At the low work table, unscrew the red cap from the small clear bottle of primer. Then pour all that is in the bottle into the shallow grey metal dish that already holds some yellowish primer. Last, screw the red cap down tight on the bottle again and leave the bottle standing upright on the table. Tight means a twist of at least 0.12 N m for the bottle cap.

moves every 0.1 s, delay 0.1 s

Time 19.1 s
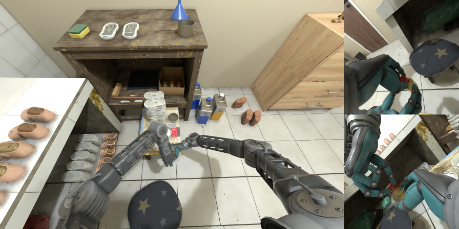C557 R489695290456518412410497544032t515523624i521570625m504570625r487569621e588631285 L489684288500600500452500588014t520467624i524435626m505440624r490457556e431614242

R501500498500510500500 L498499500500449500500i499510497
R502500497500515500500 L499500499499443500500t500488496i498511497m501504498
R503500496500518501500 L499499499500442499500t501484495i498512496m500506497
R504501497500519501500 L499499500500442499500t501482494i498513496m500507497
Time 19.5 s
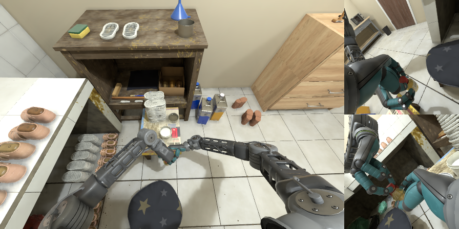C557 R489694290446519418416497555032t515523624i521570625m504570625r487569621e594632281 L488684288499600500409499541016t517468623i524436625m506439624r490457556e418619230

R503500497500519500500t503531490i499481495m500489496 L499499500500444499500t501481494
R503500497500518500500 L499499501500446499500i498514496m500507497e489520458
R503500497500518500500 L499499500501448499500t501482494
R503500496500518501500 L500500499501448500500
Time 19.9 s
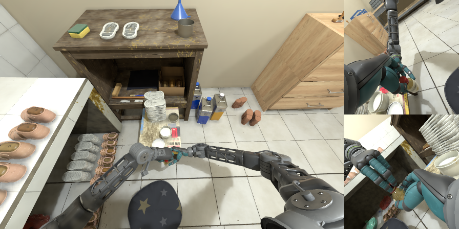C557 R489695289427519435433496574032t516523624i521571625m504570625r487568621e603633271 L488684288499600499406499465015t516467624i524436625m506439624r490457556e409626214

R502500495500519501500 L500500499500447500500t502485495i498510497m500506498e521529465
R501500496500519501500 L500501500500445500500t502487496i498509497m500505498
R501500496500520500500 L500501500500443500500t502488496m500504498
R501499496500520500500t500531490i500479494m501488496 L500501500500442501500t501489497
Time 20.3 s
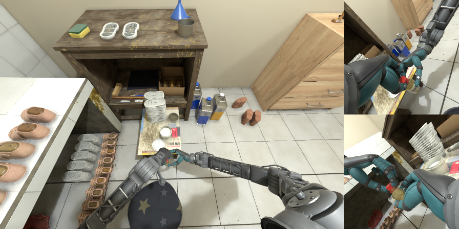C557 R490695289412518455454496589032t517524624i520571626m503570625r487568621e608637256 L489683288501600499455499411015t516468624i524436625m506439625r490457556e417638199

R501499496500521500500 L500501500500442501500m500503499e556523492
R501499496500521501500 L500501500500442502500t502487496i498509497m500504499e556516503
R500499496500521501500 L499502500500442502500t503485495
R499499496501520501500 L499502500499442501500m500504498e562505514
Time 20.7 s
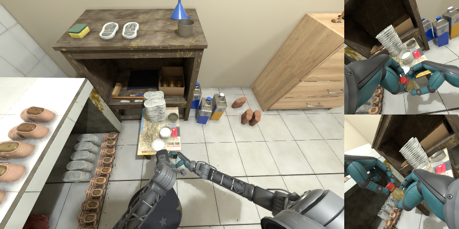C557 R490695288404519481480497598032t516524624i521571626m504570625r487568621e605641233 L489683288501600500533499406016t514469624i524437625m506439625r490457556e438647195

R500499496501520500500e462501437 L500502500499442501500e548496528
R501499497500516500500t499531489r501498500 L501499500499454502500t502484495i498509497e526491534
R500499499500509501500 L499496501499476502500t502482494i498510497m500504498e506492526
R499499501 L498496502t502481494i498511497m500505498e497496513
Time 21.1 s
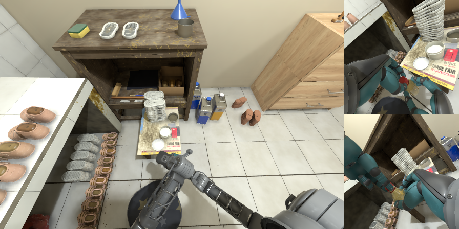C557 R490695288402519506506497600032t516523625i521571626m504570625r487568621e592642210 L489683288501600501589499455016t515469624i523437625m506440624r490457556e457647203

hold
hold
Rt503534488i499479494r500496499 Lt502482494
Lt502483495i499510497m500504499
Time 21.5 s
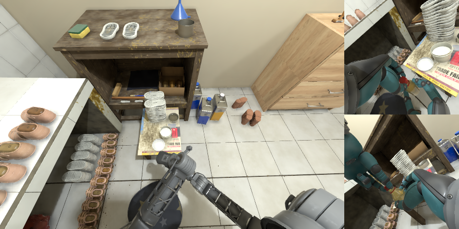C557 R490695288402519509509497600032t516523624i521571626m504570625r488568621e591642208 L488682288500600500592500461015t515469624i523437625m506440624r490457556e456646206

R500502500 L499499501t502485495m500503499
R499504501 L499496501i499509497e495498505
R502504506501502500500 L500492500500500500500t501487496m500502499e491496509
R505501516501506498500 L501487500t501488497e488495512
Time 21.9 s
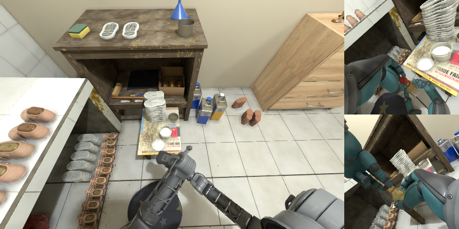C557 R490696288402519509509497600032t517523625i520571626m504570625r488567621e591642208 L488681288500600500592500461015t516468624i524437625m506439625r490457556e456646207

R508499528501510496500 L501484500e494496509
R511497540502514495500 L500484500e505500501
R513496547503516494500 L500489500t501488496e510502495
R514496549503517494500e465506499 L501495500e507502496
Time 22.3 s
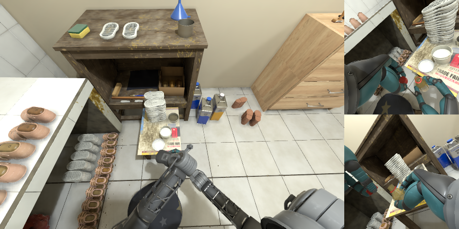C557 R493696299405523521521494598032t517523625i520571626m504570625r488567621e584643206 L488675288500600500592500461016t515468624i524437625m506439625r490457556e454645210

R514497549503518493500e466506505 L500499500t501489497i498508497
R514498550502517493500e465507509
R513499551501514491500e466507514 Lt502488496i498509497
R512500551500510489500e469507520 Lt502486495i498510497m501504498
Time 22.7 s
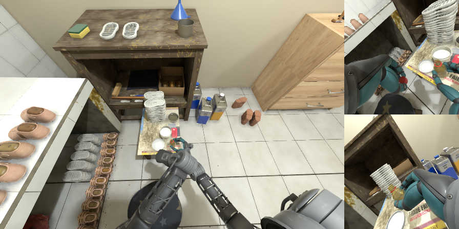C557 R499695320415530544542487590032t517523625i520571626m504570625r488567621e570646208 L489674288500600500592500461016t515468624i524437625m506439625r490457556e455645209

R512502552499506487500e472507526 Lt502485495
R512504552498502485500 Lt502484495i498511496m500505498
R512505553496500483500 Lt502482494i498513496m500506498
R511504553496499483500 Lt502481494
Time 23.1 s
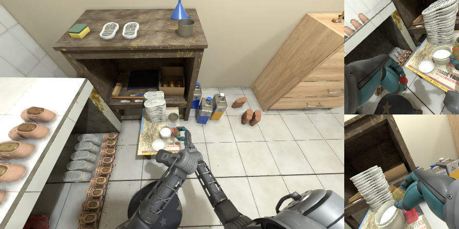C557 R504696341426544550547480586032t517523625i520571626m504570625r488567621e560649218 L489674288500600500592500461016t515468624i523436625m506439624r490457556e455645209

R510504553496499483500
R509505552496499483500e489501547
R508504549497499483500e495499547 Lt502483495i498512496
R509504544498499483500e499497543 Lt502485495m500505498
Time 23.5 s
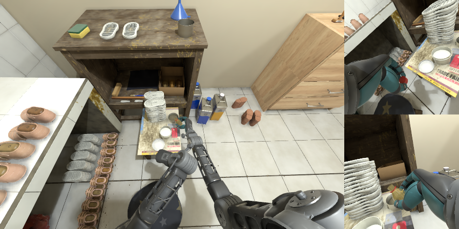C557 R508699362437563546540475588032t517523625i520571626m504570625r488567621e554650236 L489674288500600500592500461015t515468624i524436625m507439625r490457556e455645209

R507504533501498483500e500496534 Lt502486495i498511496m500504498
R504504520505496484500 Lt502488496i499509497m500503499
R502505509507494484500
R501505505508494484500 Lt502486496i498510497
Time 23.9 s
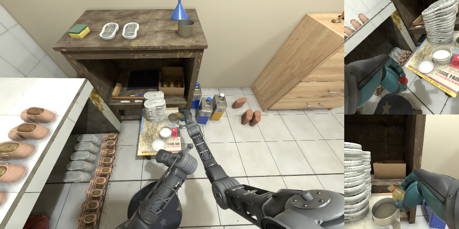C557 R512702377452575546530465589032t517523625i520571626m504570625r488567621e554649250 L489674288500600500592500461016t515468624i523437625m507439625r490457556e455645209

R501504504508494486500 Lt502485495m500504498
R499502503507495489500
R500502502504497492500
Lt502485495i499511496m500505498
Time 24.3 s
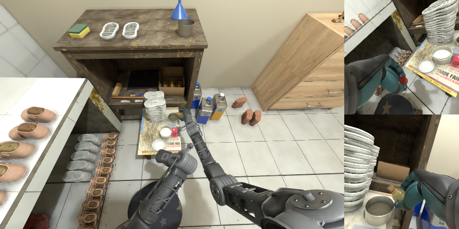C557 R513703379463578551514451586032t517523625i520571626m504570625r488567621e552648253 L488674288500600500592500461016t515468624i523436625m507439625r490457556e455645209

Lt502483495i499512496
hold
Lt502483494i498512496
hold
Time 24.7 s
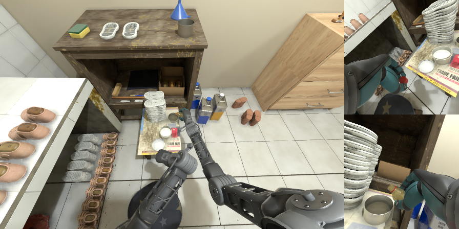C557 R513704379465579551511449586032t517523625i520571626m504570625r488567621e551648253 L489674288500600500592500461015t515468624i524437625m507439624r490457556e455645209

R500500501501499499500 Lt502485495i498511496
R500501502503498496500
R500501503504497493500
R499502504506496489500
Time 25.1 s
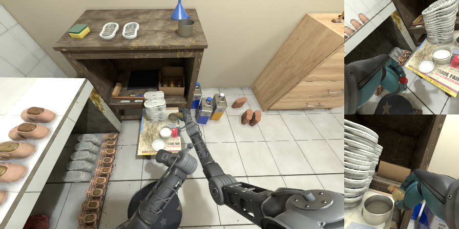C557 R513704379467578552509448585032t517523625i520571626m504570625r488567621e551648253 L489674288500600500592500461015t515468624i524437625m507439624r490457556e455645209

R498503505507494486500
R497504505508494485500
R497504506508494486500e494496509
R497504504507494486500e498497508 Lt503484495
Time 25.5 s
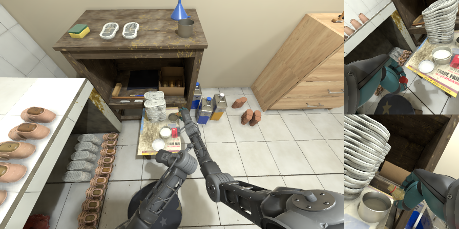C557 R513705382477578558493440579032t517523625i520571626m504570625r488567621e547646255 L489674288500600500592500461015t515468624i524437625m507439624r490457556e455645209

R499502503507495487500e501498507
R499501502507495488500
R499502501506496489500
R498501501505496491500e501500503
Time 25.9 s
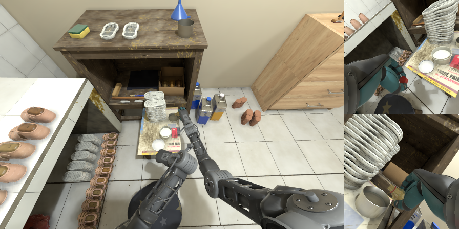C557 R512706383486575564476435572032t517523625i520571626m504570625r488567621e546646258 L489674288500600500592500461015t516468624i524436625m507439624r490457556e455645209

R497500501505496492500
R499499501505497492500
R499498501504497493500e503501501
R499499500504497493500
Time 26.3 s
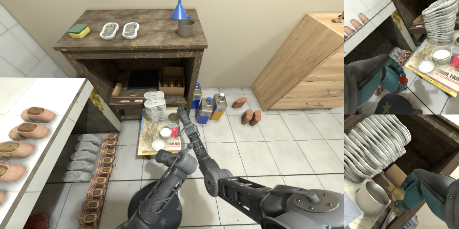C557 R511706384492572569464433565032t517523625i520571626m504570625r488567621e546645259 L489674288500600500592500461015t516468624i524436625m507439624r490457556e455645209

R499499500504497493500
R499499501504497494500e504500502
R498499501504497494500
R500499501504497493500e506500502
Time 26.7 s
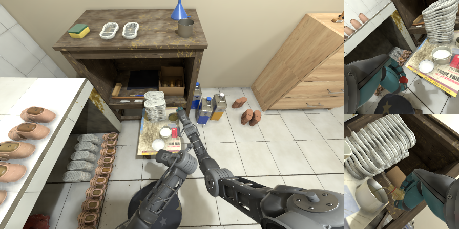C557 R511705384495569572456434560032t517523625i520571626m504570625r488567621e547645260 L489674288500600500592500461015t516468624i524436625m507439624r490457556e455645209

R499498501504497493500
R499499500504497493500
R498499500504497493500e504501502
R498499500504497493500
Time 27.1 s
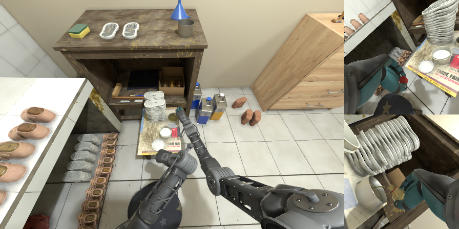C557 R511705384499564577446435554032t517523625i520571626m504570625r488567621e549645260 L489674288500600500592500461015t516468624i524436625m507439624r490457556e455645209

R499499501504497493500
R498498500504497493500e504500502
R498498500505497492500
R498499500505497492500
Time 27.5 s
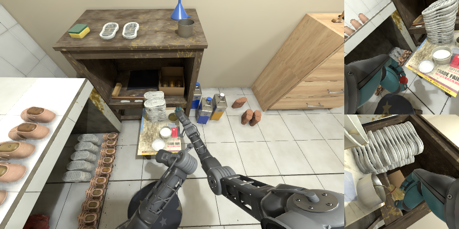C557 R510704385502560580437438547032t517523625i520571626m504570625r488567621e551646261 L489674288500600500592500461015t516468624i524436625m507439624r490457556e455645209

R498499500504497492500e505501502
R498498500504497493500
R498498500505496492500
R497498500505496491500
